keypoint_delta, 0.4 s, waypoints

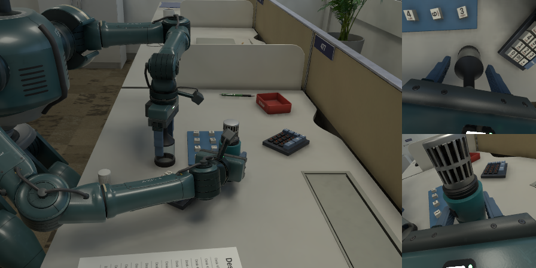R 88 473 829, 33 22 92, 94 1 -34, 53. L -85 471 872, -1 100 0, -22 0 -98, 75. Base. Camera 528, 1 45 89, 100 -2 0

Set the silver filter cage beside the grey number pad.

R500501500509500497491500503 L500491500499499496501499504 B500500500
